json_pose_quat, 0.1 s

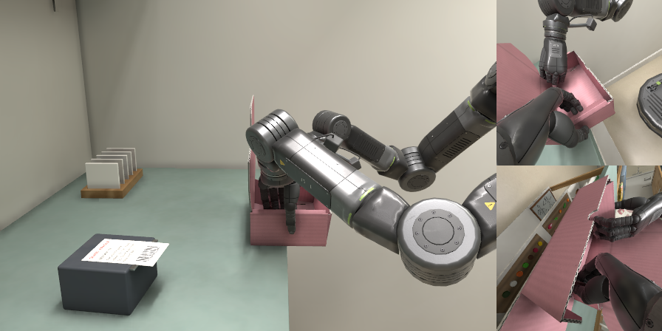R 564 -147 824, 60 -25 -76, 23 96 -13, 0, tips 14 41 124, 20 54 126, 3 50 124, -12 48 119, -28 51 109. L 514 34 844, -12 5 -99, -9 99 7, 31, tips 16 -27 123, 21 -73 125, 5 -74 125, -12 -91 122, -27 -71 109. Base. Camera 472 853 1200, 15 -95 -28, -99 -15 -1
{"right": {"position": [0.564, -0.147, 0.824], "rotation": [0.328, 0.087, 0.935, -0.102], "gripper": 0.000, "thumb": [0.014, 0.041, 0.124], "index": [0.020, 0.054, 0.126], "middle": [0.003, 0.050, 0.124], "ring": [-0.012, 0.048, 0.119], "little": [-0.028, 0.051, 0.109]}, "left": {"position": [0.514, 0.034, 0.844], "rotation": [0.057, 0.046, -0.997, -0.030], "gripper": 0.031, "thumb": [0.016, -0.027, 0.123], "index": [0.021, -0.073, 0.125], "middle": [0.005, -0.074, 0.125], "ring": [-0.012, -0.091, 0.122], "little": [-0.027, -0.071, 0.109]}, "base": [0.000, 0.000, 0.000]}

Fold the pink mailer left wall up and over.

{"right": {"position": [0.564, -0.148, 0.810], "rotation": [0.316, 0.083, 0.939, -0.107], "thumb": [0.021, 0.080, 0.101], "index": [0.019, 0.030, 0.114], "middle": [0.005, 0.041, 0.119]}, "left": {"position": [0.517, 0.036, 0.840], "rotation": [0.066, 0.047, -0.996, -0.035], "gripper": 0.028, "index": [0.021, -0.071, 0.124], "middle": [0.004, -0.072, 0.124]}}
